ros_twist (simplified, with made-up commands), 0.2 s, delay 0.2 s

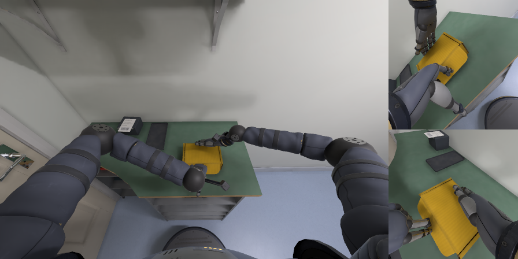R 488 -82 925, -38 28 -88, 84 49 -21, 29, tips 56 104 74, 27 143 97, 5 154 101, -18 146 96, -40 123 85. L 364 -43 908, -12 4 -99, -95 27 13, 96, tips 15 12 123, 23 -106 124, 6 -103 126, -10 -40 66, -21 -39 59. Base. Head -2 47. Camera 128 -3 1521, 68 -3 -73, -4 -100 0

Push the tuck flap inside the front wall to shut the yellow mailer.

right_twist: {linear: {x: 0.000, y: 0.000, z: 0.000}, angular: {x: 0.00, y: 0.00, z: 0.00}}
right_gripper: {position: 0.029}
right_thumb: {thumb_x: 0.000, thumb_y: 0.000, thumb_z: 0.000}
right_index: {index_x: 0.000, index_y: 0.000, index_z: 0.000}
right_middle: {middle_x: 0.000, middle_y: 0.000, middle_z: 0.000}
right_ring: {ring_x: -0.001, ring_y: 0.011, ring_z: -0.015}
right_little: {little_x: 0.000, little_y: 0.000, little_z: 0.000}
left_twist: {linear: {x: -0.074, y: -0.001, z: 0.054}, angular: {x: 0.00, y: 0.00, z: 0.00}}
left_gripper: {position: 0.096}
left_thumb: {thumb_x: 0.000, thumb_y: 0.000, thumb_z: 0.000}
left_index: {index_x: 0.000, index_y: 0.000, index_z: 0.000}
left_middle: {middle_x: 0.000, middle_y: -0.006, middle_z: -0.003}
left_ring: {ring_x: 0.000, ring_y: 0.000, ring_z: 0.000}
left_little: {little_x: 0.000, little_y: 0.000, little_z: 0.000}
cmd_vel: {linear: {x: 0.000, y: 0.000}, angular: {z: 0.00}}
head: {pan: 0.00, tilt: 0.00}
